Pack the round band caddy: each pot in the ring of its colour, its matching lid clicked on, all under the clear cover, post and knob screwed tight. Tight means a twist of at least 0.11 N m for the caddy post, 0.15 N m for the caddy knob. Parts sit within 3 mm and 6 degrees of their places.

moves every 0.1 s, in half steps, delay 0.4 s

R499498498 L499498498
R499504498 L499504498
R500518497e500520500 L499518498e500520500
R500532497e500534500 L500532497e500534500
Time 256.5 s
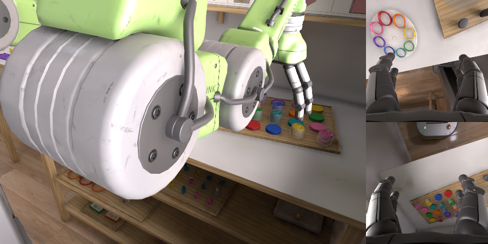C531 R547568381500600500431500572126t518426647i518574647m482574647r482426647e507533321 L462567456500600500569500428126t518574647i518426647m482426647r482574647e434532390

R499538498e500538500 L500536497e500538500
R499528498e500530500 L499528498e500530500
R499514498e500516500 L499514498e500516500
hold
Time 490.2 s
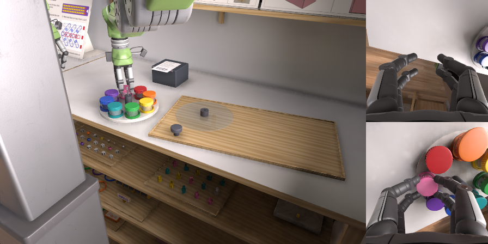C531 R445606483500600500533500406025t519480645i518521645m482521645r482479645e472526412 L382585482500600500595500470040t518528647i518472647m482472646r482528647e407544412

R501504494i502462479m502462480r502538480
R501510494i502462480m502462480r502538481
R501516494i502462480m502462480r502538481
R502518493i502462480m502462480r502538481
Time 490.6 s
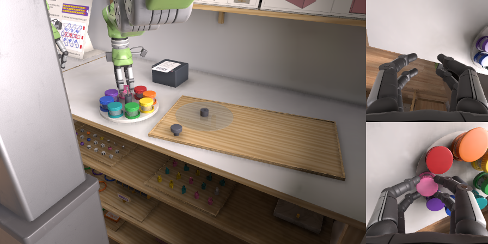C531 R445606483500600500533500406025t519480645i518521645m482521645r482479645e472526413 L382585482500600500595500470040t518528647i518472647m482472646r482528647e407544412

Ri502462479m502462480r502537481
Ri502462479m502462480r502537481
Ri502462479m502462480r502537481
Ri502462479m502462480r502537481
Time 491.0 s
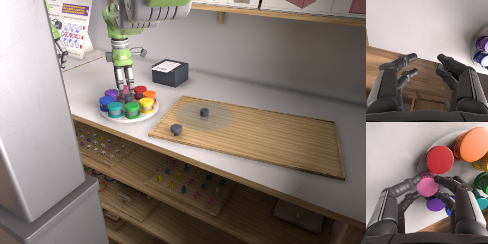C531 R445607483500600500533500406025t519480645i518521645m482521645r482479645e472524413 L383585482500600500595500470040t518528647i518472647m482472646r482528647e407544412

Rt499513495i501479492m501479492r501520492
R502508493t499500500i500499500m500499500r500501500
R502506493t500499500i500501500m500501500r500499500
R502504493t500499500r500499500
Rt500499500i500501500m500501500r500499500
R502498493t500498500i500502500m500501500r500498500
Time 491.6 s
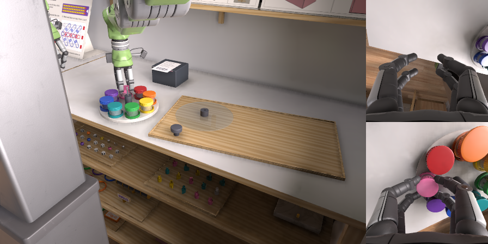C531 R445607483500600500533500406026t519480645i518522645m482523645r482479645e472525413 L382585482500600500595500470040t518528647i518472647m482472646r482528647e407544412

R502496493t500492501i500507501m500506501r500492501
Rt499490501i500508501m500508501r500491501
R500490497t499493501i500506501m500506501
R502482496i500502500r500497500
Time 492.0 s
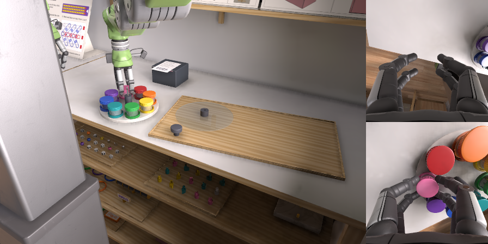C531 R445607483500600500533500406031t519477645i518524645m482525645r482476646e472526413 L382585482500600500595500470040t518528647i518472647m482472646r482528647e407544412

R504472495500504500500
R511460492500512500500
R528454484500516500500
R551458471500518500500
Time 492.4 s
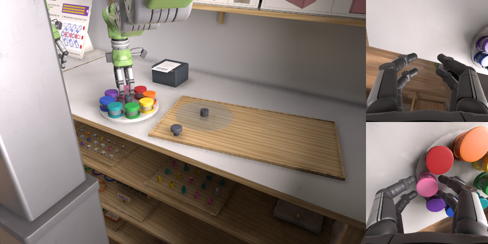C531 R445605483500600500533500406047t518468646i518531646m482531646r482468647e472527412 L382585482500600500595500470040t518528647i518472647m482472646r482528647e407544412

R574466462500518500500
R586478458499518498500
R592490456497518500500
R593496457497518500500
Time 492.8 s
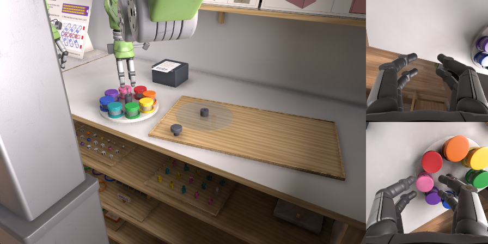C531 R451597480500600501523501403047t518468646i518531646m482531647r482468646e477534407 L382585482500600500595500470040t518528647i518472647m482472646r482528647e407544412

R593498457498518497500
R595500456498518497500
R593502454497520500500
R593500454497520500500
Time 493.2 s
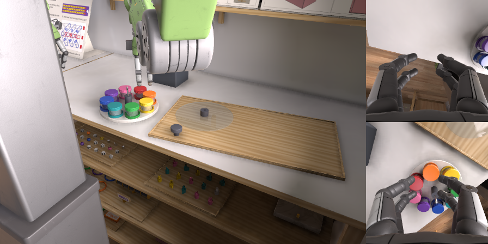C531 R470593471499600501509501400047t518468646i518531646m482531647r482468646e487544396 L383585482500600500595500470040t518528647i518472647m482472646r482528647e407544412

R593502457499518498500
R593506457499518498500
R592510456497518500500
R589516458497518500500e529504468 Le500502500
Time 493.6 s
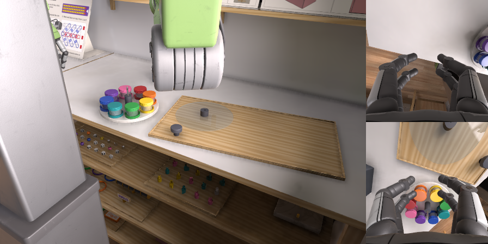C531 R490593462499600501495501400047t518468646i518531646m482531647r482468646e496549386 L382585482500600500596500470040t518528647i518472647m482472646r482528647e407544412

R573528467499518498500
R552540476499518498500
R531540484499514498500
R511536492
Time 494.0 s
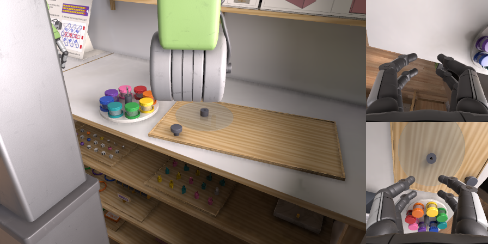C531 R510595453499600501481500402047t518468646i518531646m482531647r482468646e503551378 L382585482500600500595500470040t518528647i518472647m482472646r482528647e407544412

R502528496
R499518498
R500508497
hold
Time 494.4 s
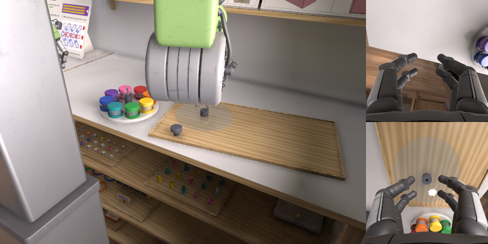C531 R517604450500600500472500404047t518468646i518531646m482531647r482468646e505555375 L382585482500600500595500470040t518528647i518472647m482472646r482528647e407544412

hold
hold
hold
hold
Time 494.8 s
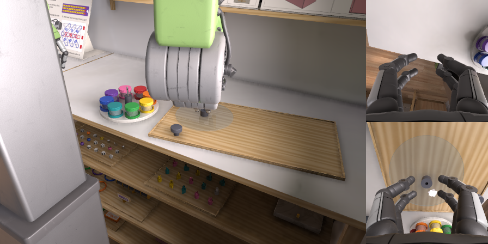C531 R517606449500600500472500404047t518468646i518531646m482531647r482468646e505556374 L382585482500600500595500470040t518528647i518472647m482472646r482528647e407544412

R500500500
hold
R499498498
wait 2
R500510497t500502500i500498500m500497500r500502500
R500520497t500504500i500496500m500495500r500505500
R500522497t500504500m500495500
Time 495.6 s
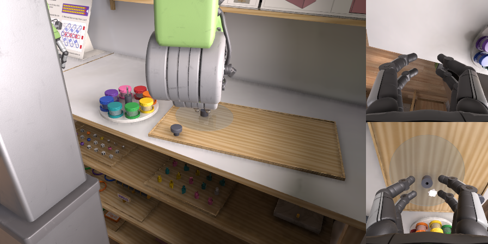C531 R517606450500600500472500404047t518468646i518531646m482531647r482468646e505556375 L382585482500600500595500470040t518528647i518472647m482472646r482528647e407544412

R502518499t500504500i500496500m500495500r500505500
R500514497t500504500i500496500m500495500r500505500
R500510497t500504500i500496500m500495500r500504500
Rt500504500i500496500m500495500r500505500
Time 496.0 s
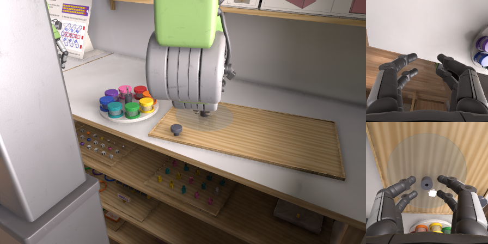C531 R517610450500600500472500404040t518472646i518528646m482528647r482472646e505558374 L382585482500600500595500470040t518528647i518472647m482472646r482528647e407544412

R500502497t500504500i500496500m500495500r500504500
Rt500504500i500496500m500495500r500504500
Rt500504500i500496500m500495500r500504500
Rt500504500i500496500m500495500r500504500
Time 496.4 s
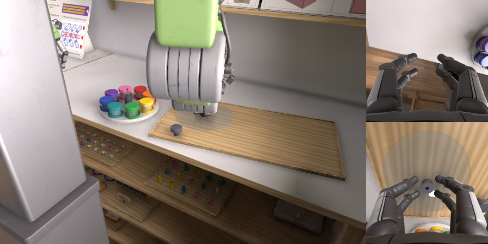C531 R517612450500600500472500404031t518477646i518524646m482522647r482477646e505558374 L382585482500600500595500470040t518528647i518472647m482472646r482528647e407544412

Rt500504500i500496500m500495500r500504500
Rt500504500i500496500m500495500r500504500
Rt500504500i500496500m500495500r500504500
Rt500504500i500496500m500495500r500504500
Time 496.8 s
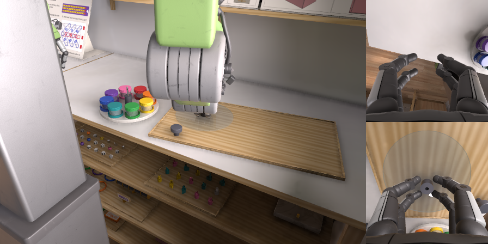C531 R517613450500600500472500404021t518482646i518519646m482516647r482482646e505559374 L382585482500600500595500470040t518528647i518472647m482472646r482528647e407544412

Rt500504500i500496500m500495500r500504500
Rt500504500i500496500m500495500r500505500
Rt500504500i500496500m500495500r500505500
R500498497t500504500i500496500r500505500
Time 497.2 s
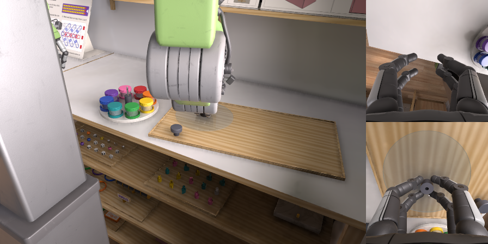C531 R517613450500600500472500404012t518487646i518514646m482510647r482486646e505559374 L382585482500600500595500470040t518528647i518472647m482472646r482528647e407544412

R500490497t500505500i500496500r500505500
R500480497t500505500i500495500r500505500
R499464498i500495500
R497450500t500503498i500496498m500494497r500505497
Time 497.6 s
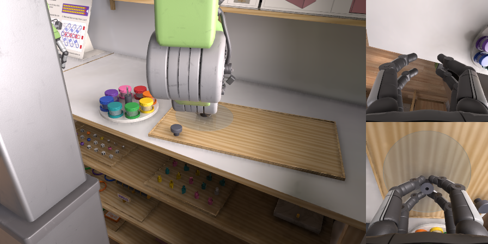C531 R517613450500600500472500404004t518491647i518510646m482506647r482491647e505559374 L382585482500600500595500470040t518528647i518472647m482472646r482528647e407544412

R490432500t500508497i500490496m500488495r500511495
R481418502t500511495i500485493m500483492r500516493
R465414507r500516493
R447418510i500489494m500488494r500512494
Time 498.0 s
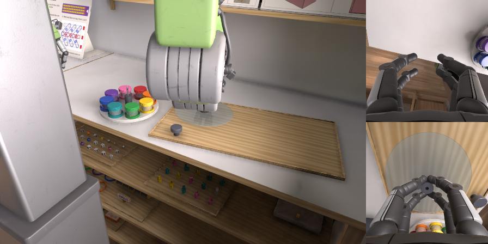C531 R516605450500600500472500404000t518493647i518508647m482507648r482493647e505556375 L382585482500600500595500470040t518528647i518472647m482472646r482528647e407544412

R431432515t499506497i500491495m500491495r500510495
R416450518m500490495r500511495
R409470519t499507497i500489495m500489494r500512494
R404484520
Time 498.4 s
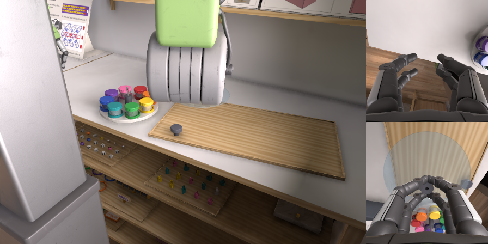C531 R509588452500600500472500404000t519497646i518505646m482502646r482496646e503548378 L382585482500600500595500470040t518528647i518472647m482472646r482528647e407544412

R402494519
R402498519
R403500518t499506497i500490495m500490495r500511495
R404500520
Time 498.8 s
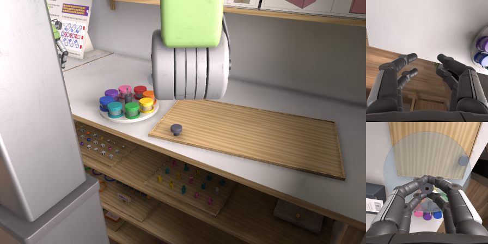C531 R489581456501600500472500404000t519498646i518505646m482502646r482497646e496543384 L382585482500600500595500470040t518528647i518472647m482472646r482528647e407544412

R406504518
R413510518
R431520515
R452528509
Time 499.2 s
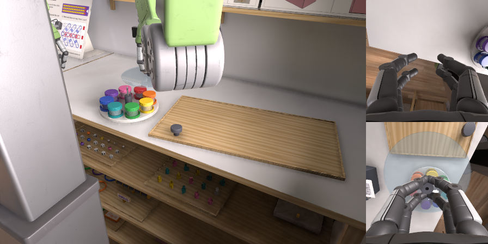C531 R467581461501600499472499404000t519498646i518505646m482503646r482497646e486542391 L382585482500600500595500470040t518528647i518472647m482472646r482528647e407544412

R477532503
R496530498
R503520498
R503512498
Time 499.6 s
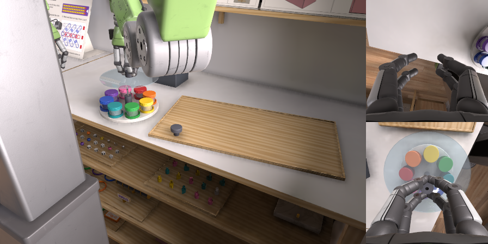C531 R451586465501600499472499404000t519498646i518505646m482503646r482497646e478542396 L382585482500600500595500470040t518528647i518472647m482472646r482528647e407544412

hold
hold
R500498497
hold
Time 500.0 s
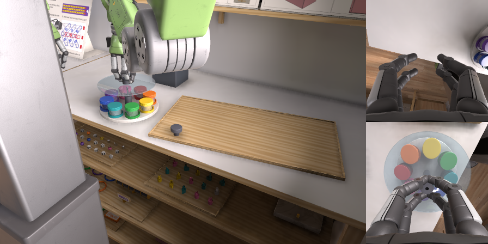C531 R451591465500600500472500404000t519498646i518505646m482503646r482497646e478544395 L383585482500600500595500470040t518528647i518472647m482472646r482528647e407544412

hold
R500502497
R500506497
R500508497
R500506497
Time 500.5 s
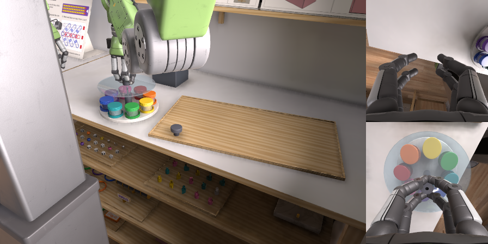C531 R451591465500600500472500404000t519498646i518505646m482503646r482497646e478545395 L382585482500600500595500470040t518528647i518472647m482472646r482528647e407544412

R500504497
R500504497
hold
hold
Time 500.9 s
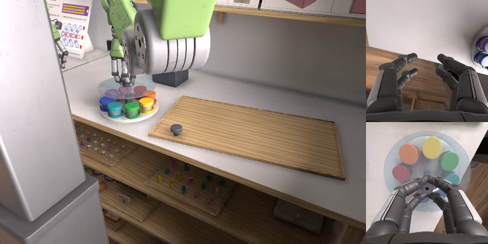C531 R451593465500600500472500404000t519498646i518505646m482503646r482497646e478545395 L382585482500600500595500470040t518528647i518472647m482472646r482528647e407544412

hold
R500508497
R500518497
R502524499
R503524498
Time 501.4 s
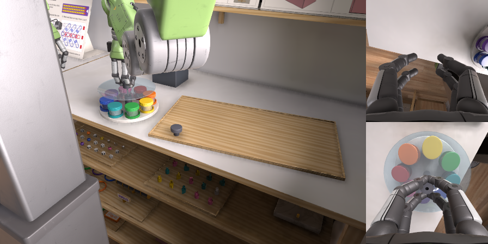C531 R450594465500600500472500404000t519498646i518505646m482503646r482497646e478546395 L382585482500600500595500470040t518528647i518472647m482472646r482528647e407544412

R502518496
R500514497
R500508497
R500504497
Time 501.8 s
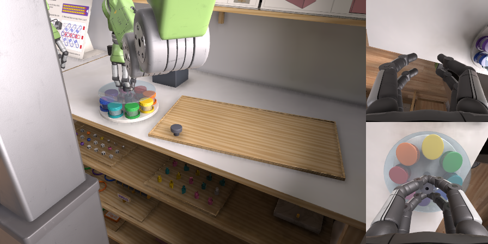C531 R450598465500600500472500404000t519498646i518505646m482503646r482497646e479547394 L382585482500600500595500470040t518528647i518472647m482472646r482528647e407544412

R502502496
hold
hold
Rt499505497
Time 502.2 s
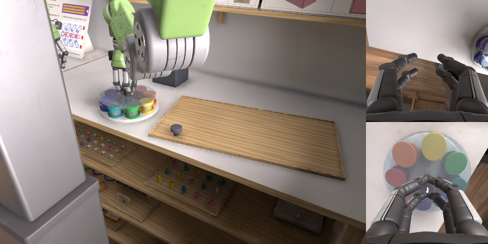C531 R450601466500600500472500404000t519498646i518505646m482503646r482497646e479548394 L382585482500600500595500470040t518528647i518472647m482472646r482528647e407544412

Rt499498499i500498498m500498497r500502497
R500500497t499485501i500512500m500513500r500487500
R500498497t499480501i500522501m500524501r500477501
R500496497t499477502i500523502m500525502r500475502
R500494497t500486500r500484501
R500486497t500494500i500506500m500506500r500493500
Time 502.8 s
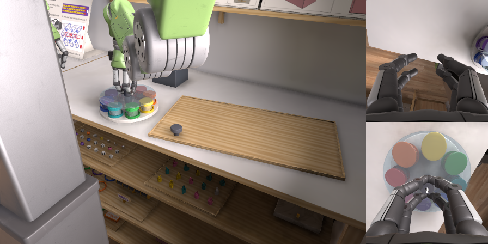C531 R451601465500600500472500404000t519496645i518506645m482503645r482496645e479548394 L382585482500600500595500470040t518528647i518472647m482472646r482528647e407544412

R502478496i500501500r500499500
R507470490500490500500
R518462481500480500500
R535466463500474500500
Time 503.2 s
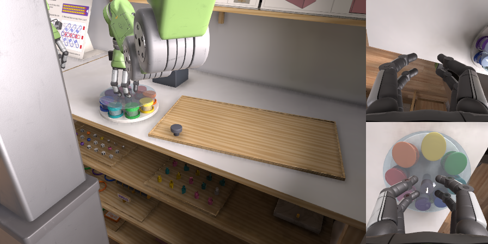C531 R451601465500600500472500404040t518472647i518528647m482528647r482472647e479548394 L382585482500600500595500470040t518528647i518472647m482472646r482528647e407544412

R550476447500468500500
R558486438499466498500
R560492437499466498500
R560498437499466498500
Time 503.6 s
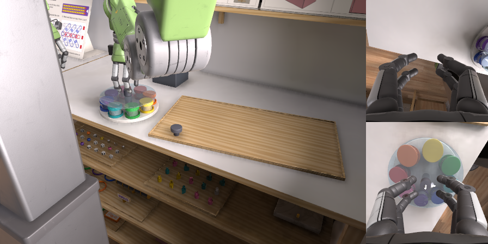C531 R453594463500600500481500402041t518472647i518528647m482528647r482472647e481548390 L382585482500600500595500470040t518528647i518472647m482472646r482528647e407544412

R560500437497466500500
R560502437497468500500
R560504437499468498500
R560506437499466498500
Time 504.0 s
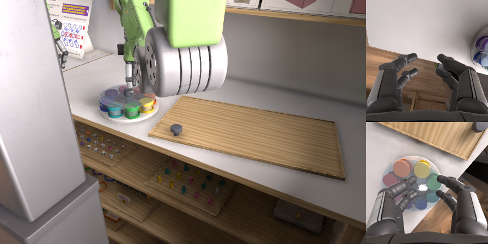C531 R466591450500600501507501400041t518472647i518528647m482528647r482472647e489552377 L383585482500600500595500470040t518528647i518472647m482472646r482528647e407544412

R560508437499466498500
R558514438499466498500
R555522441498466497500
R545534453499470498500e510500447
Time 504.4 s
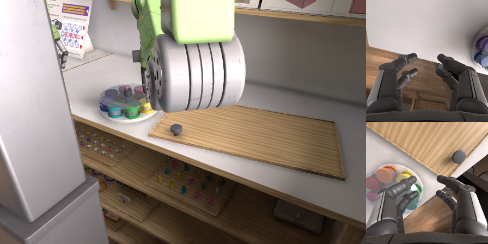C531 R479592436499600501531501405041t518472647i518528647m482528647r482472647e495553362 L382585482500600500596500470040t518528647i518472647m482472646r482528647e407544412

R529542468497478500500e507504462
R515540484499488498500e503510480
R505534494
R500524497
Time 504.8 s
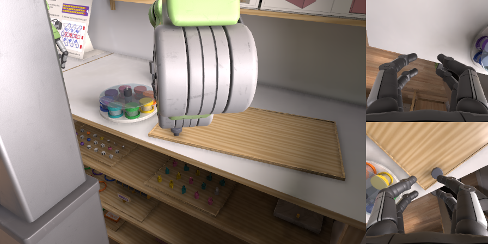C531 R491595424500600501554501416041t518472647i518528647m482528647r482472647e499554348 L382585482500600500596500470040t518528647i518472647m482472646r482528647e407544413

R500512497500500500500
R500504497
hold
hold
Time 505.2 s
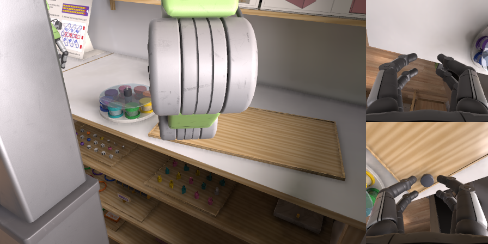C531 R494604421500600500561500421041t518472647i518528647m482528647r482472647e499556345 L382585482500600500595500470040t518528647i518472647m482472646r482528647e407544413

R500514497t500503500i500497500m500497500r500503500
R500528497t500509500i500492500m500492500r500509500
R502526496t500512500i500488500m500488500r500513500
R500516497t500512500i500488500m500488500r500513500
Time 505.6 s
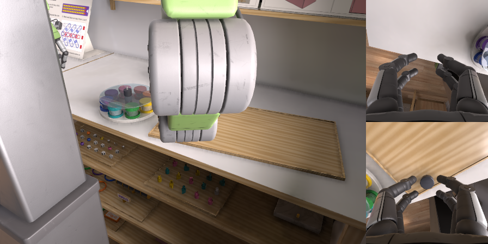C531 R494605421500600500561500421041t518472647i518528647m482528647r482472647e499556345 L382585482500600500595500470040t518528647i518472647m482472646r482528647e407544413

R500506497t500503499i500496499m500496499r500504499
R500502497t500506498i500491497m500491497r500509497
R500502497t500510496i500486494m500486494r500515494
Rt500511496i500484494m500484494r500517493
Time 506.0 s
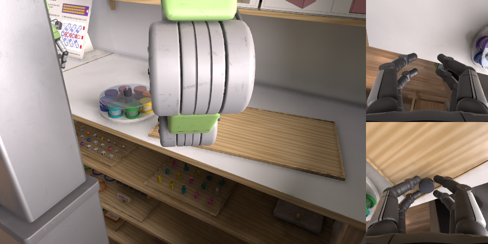C531 R494610421500600500561500421018t518484647i518518647m482517647r482484647e499559345 L382585482500600500595500470040t518528647i518472647m482472646r482528647e407544413

hold
Rm500487495r500514494
R500498497
R500490497
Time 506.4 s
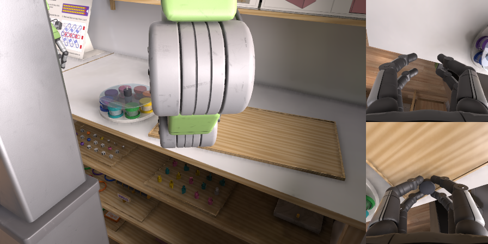C531 R494611421500600500561500421012t519487646i518515646m482514645r482487646e499559345 L382585482500600500595500470040t518528647i518472647m482472646r482528647e407544413

R500480497500498500500
R499466498500490500500
R498450501500482500500
R494434505500476500500
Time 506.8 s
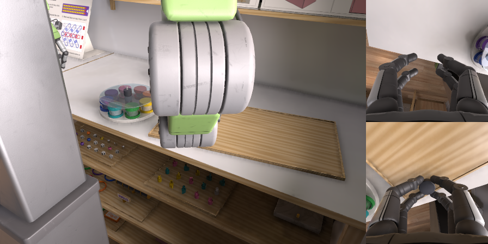C531 R494610421500600500561500421012t519487646i518514645m482514645r482487646e499558345 L382585482500600500595500470040t518528647i518472647m482472646r482528647e407544413

R487422512500472500500
R477420523500472500500
R467424533500472500500
R457436543500470500500
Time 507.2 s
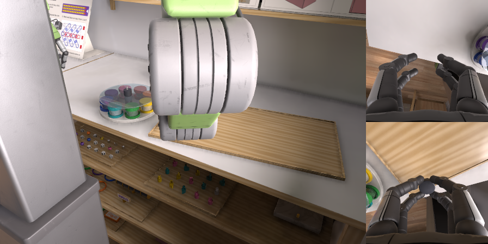C531 R493599421500600500570500429010t519487646i518513645m482513645r482488646e499554346 L382585482500600500595500470040t518528647i518472647m482472646r482528647e407544413

R449450549500470500500e481468564
R442466556500472500500
R439482562501472502500
R437492563501472502500
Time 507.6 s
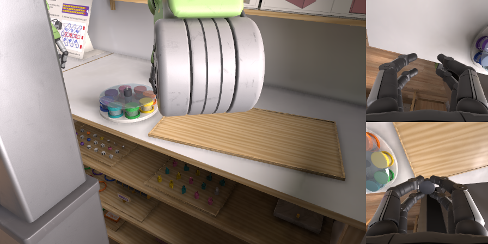C531 R486583429500600500584500446010t519487646i518513645m482513645r482488646e497543356 L382585482500600500595500470040t518528647i518472647m482472646r482528647e407544413

R439496562501472502500
R439500562501472502500
R437502563504472502500
R437506563504472502500
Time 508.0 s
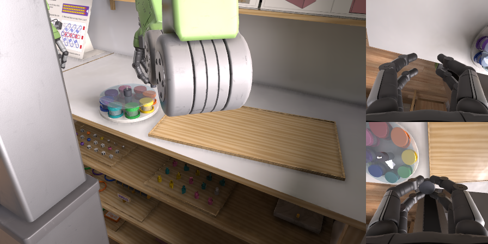C531 R473579443501600499594499466010t519487646i518513645m482513645r482488646e491539372 L382585482500600500595500470040t518528647i518472647m482472646r482528647e407544412

R440512560504472502500
R453522548504474502500
R467530533502478503500
R484534515502488503500
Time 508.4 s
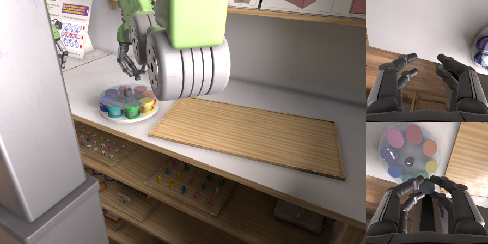C531 R459579457501600499599499487010t519487646i518513645m482513645r482488646e483535387 L382585482500600500595500470040t518528647i518472647m482472646r482528647e407544412

R495532504
R500524497
R502514496
hold
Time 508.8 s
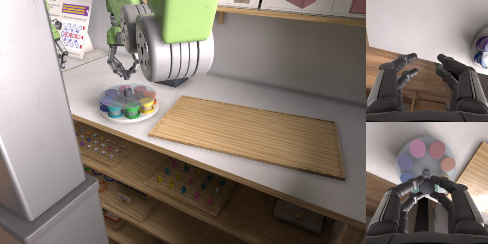C531 R451585465500600499600500503010t519487646i518513645m482513645r482488646e478534395 L382585482500600500595500470040t518528647i518472647m482472646r482528647e407544412

R502500499
hold
hold
R500504497
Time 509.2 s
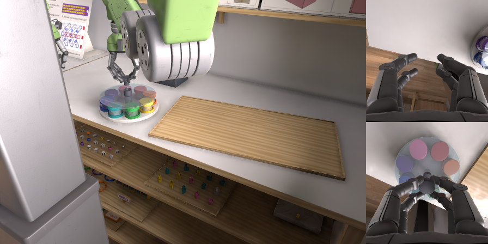C531 R450589465500600499600500503010t519487646i518513645m482513645r482488646e479536394 L382585482500600500595500470040t518528647i518472647m482472646r482528647e407544412

R502508499
R502508499t499509496i501487495m501489495r501513494
R500506497i501487495m501489495r501513494
R500506497i501487495m501489496r501513494
R502504496i501487495m501489496r501513495
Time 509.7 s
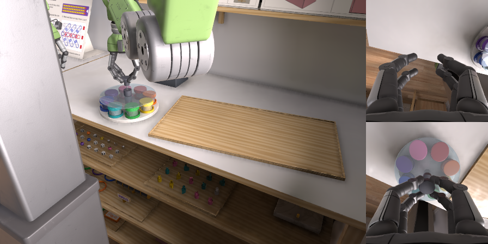C531 R451590465500600500600500503010t519487646i518513645m482513645r482488646e479537394 L382585482500600500595500470040t518528647i518472647m482472646r482528647e407544412

Ri501487495m501489496r501513495
R500500497i501487495m501488496r501513495
Ri501487494m501488495r501513494
R500498497i501487494m501488495r501513494
